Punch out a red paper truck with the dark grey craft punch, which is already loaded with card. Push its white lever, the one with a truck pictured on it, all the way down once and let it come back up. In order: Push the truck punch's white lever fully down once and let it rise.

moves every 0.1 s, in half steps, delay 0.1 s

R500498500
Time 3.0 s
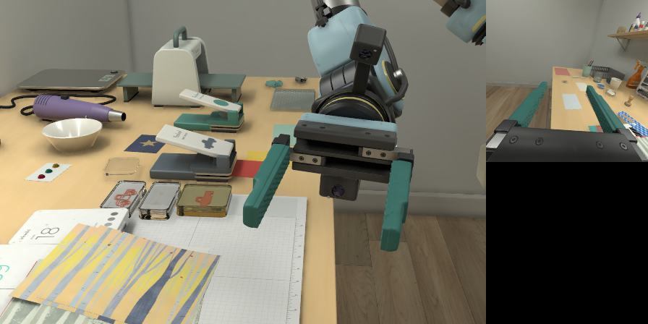C522 R510541340472507404404495528080e529487476

R499498510506500499500
R497498528515502496500
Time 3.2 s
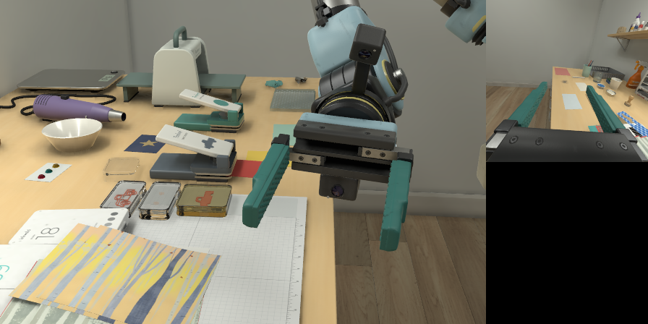C522 R510541340472508404404495528080e529487476

R492496547525502495500e574434523
R491498561533502492500e596420525
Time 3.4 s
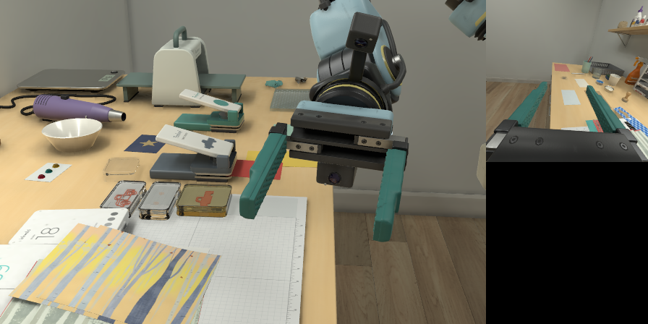C522 R510541344471515405404495529080e533482478

R490498569537504490500e601430530
R488500573537504490500e590456539
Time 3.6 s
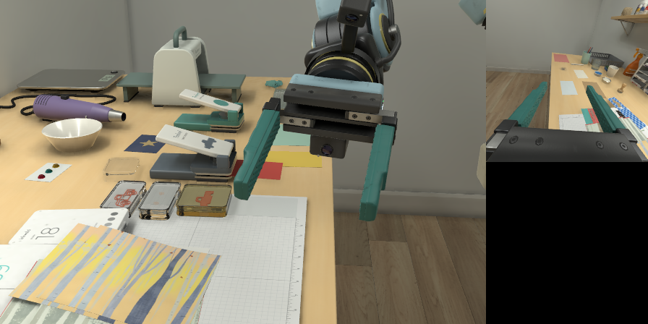C522 R509541351471528409404494529080e543474480

R487500579537504490500
R484500585537504490500
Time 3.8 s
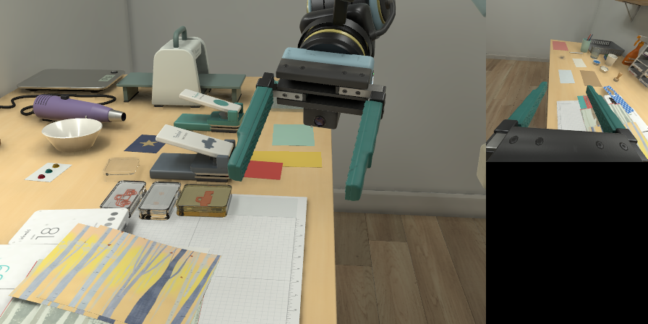C522 R507541359471542414405494529080e553469484

R485500593537504490500
R484500601538504488500e537524559
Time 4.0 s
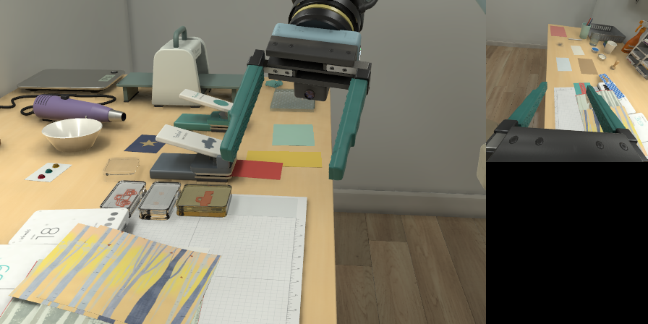C522 R505541369471554421405493530080e559469491

R483500609537504490500e536522551
R483502613533502492500e537520545
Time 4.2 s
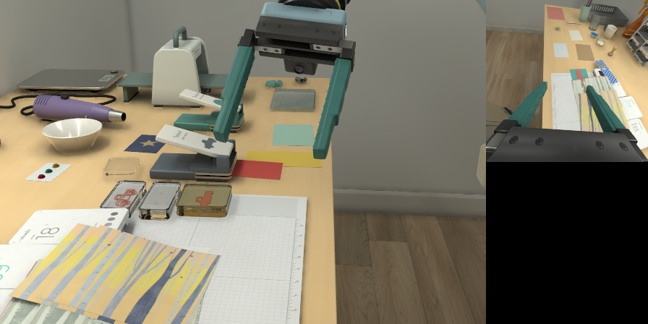C522 R503541381472566430405493531080e564472498

R483502615527502493500e540518539
R483502615523504495500
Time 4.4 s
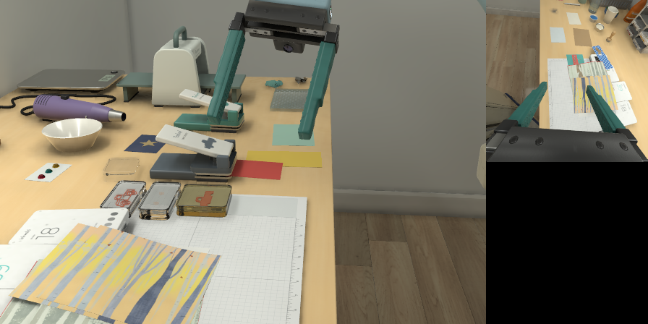C522 R501542393473574439405491531080e568474503

R481504613519504496500
R479506612514502498500e526554557
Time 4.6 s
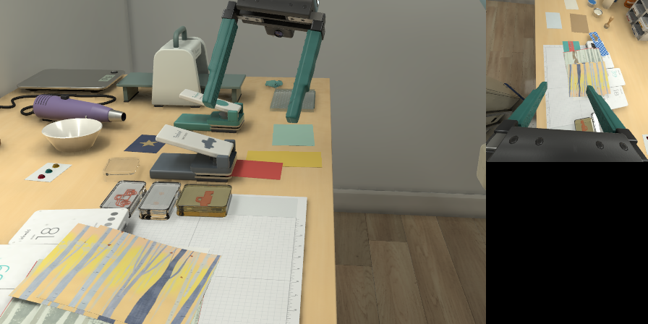C522 R499542406473579445406490532080e573476507

R479510612510502501500e525568563
R479512612506504503500e527576564
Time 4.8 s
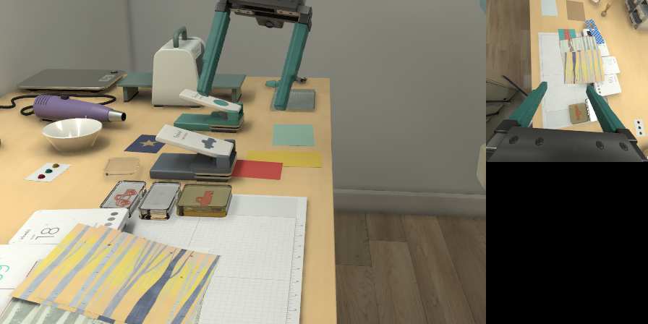C522 R497542418473582449406490532080e576482513

R479512610505504505500e525588563
R479516608503504506500e519608563
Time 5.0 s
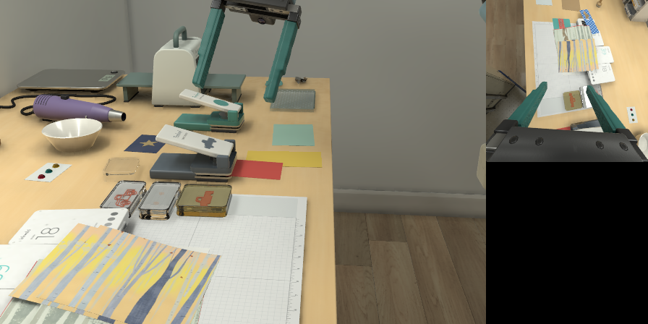C522 R495544430471582451407488534080e579490520

R477520608503504508500e515624558
R477524608503504508500e511630548
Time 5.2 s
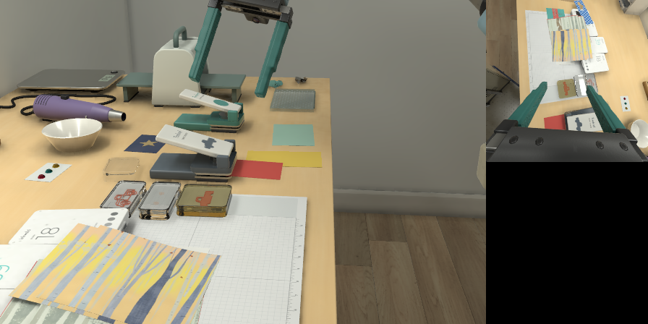C522 R492545442468582452408485535080e582502528

R478528604503504508500e508632537
R481532592505504509500e499630524
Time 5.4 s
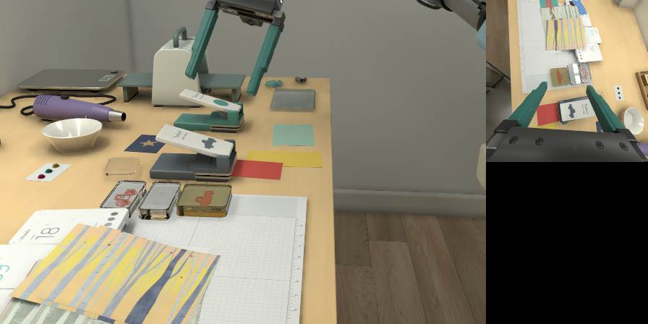C522 R490548455465581453409481536080e583516533

R483532577505504509500e498614514
R487530559503504506500e499590506
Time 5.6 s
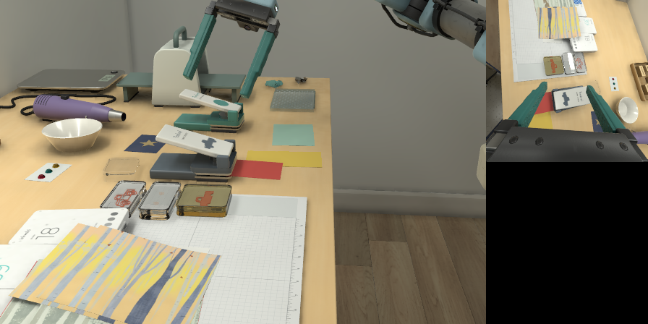C522 R488552464462581455410478537080e584531536

R492522535504502504500e500554502
R497510512e500520500
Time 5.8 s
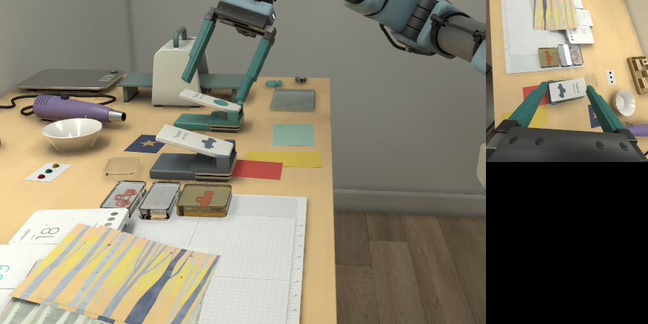C522 R487555470459580456411476538080e584541537

Re498504500
hold
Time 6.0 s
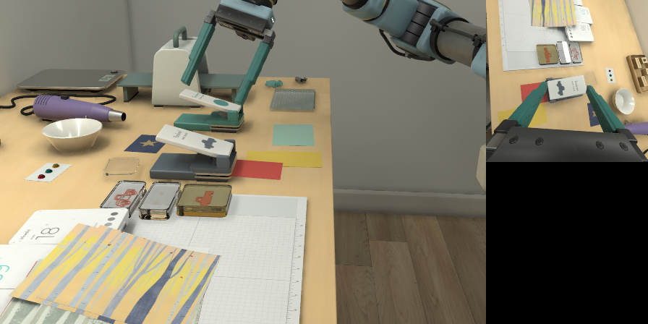C522 R486555471459580457411475538080e584544537

hold
hold
hold
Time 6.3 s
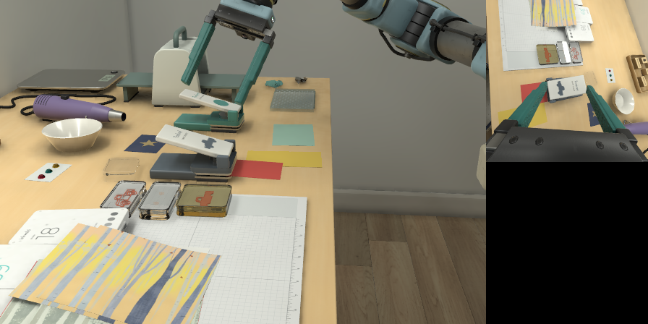C522 R486556471459580457411475538080e584544537

R500496498
hold
hold
